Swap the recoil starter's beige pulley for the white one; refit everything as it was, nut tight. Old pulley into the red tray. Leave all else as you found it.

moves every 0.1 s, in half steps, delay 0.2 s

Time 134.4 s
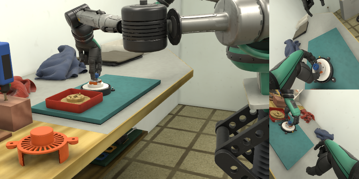C516 R511537563499600499400499509044t515506625i515587625m507543574r490540566l478539560e601508614 L464561512500600498510498401032t515477625i524430625m506430626r490459561l478461555e505512416

L502498500502406500500r500499503
L502498500502402500500r500500502
L502500502500396500500l501500502
L499500504500390500500r500501501
L497500503500384500500r500501501
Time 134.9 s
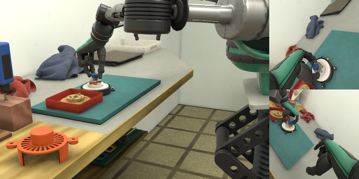C516 R511536563499600499400499509044t515506625i515587625m507543574r490540566l478539560e601507614 L465561512501600499586499450032t515477625i524430625m506430626r490458564l479461558e506504415

L498500502500380500500l500500501e489490596
L500500502498380500500r500501501
L500498500498380500500
L502500500498380500500e507512616
L502502500497378497500
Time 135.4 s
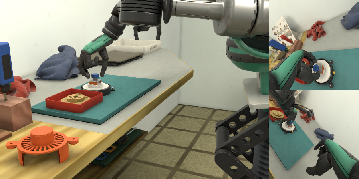C516 R511537563499600499400499509044t515506625i515587625m507543574r490540566l478539560e601507614 L464560512500600502588499548032t515477625i524430625m506430626r490460566l479461559e504504438

L502500500497380497500e526506614
L502500500498390498500
L502496500500432502500
L504500499500474500500
hold
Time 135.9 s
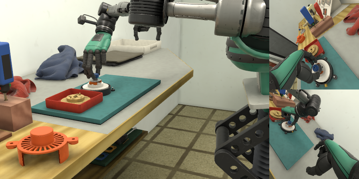C516 R511537564499600499400499509044t515506625i515587625m507543574r490540566l478539560e601507614 L464560513500600501525499597032t515477625i524430625m506430626r490460566l479461560e509507462

hold
L500500500t500499500m500501500
L500502502t500494500i500505500m500506500
L500502500498500500500
Lt500495500i500505500m500506500e503492505
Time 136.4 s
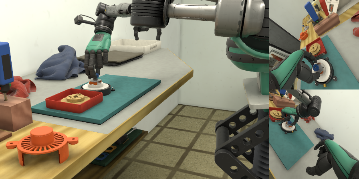C516 R511537563499600499400499509044t515506625i515587625m507543574r490540566l478539560e601507614 L465561513500600501524499597027t515474625i524432625m506433626r490460566l479461560e509507462

Lt500495500i500505500m500506500
Lt500500499i500505500m500501500
L500500500500508500500i500505500
L500498502502546500500t500495499i499501500m500504499e486474462
L500500502502588500500t501490498i499502499m500506498r500500498l500500499e479454428
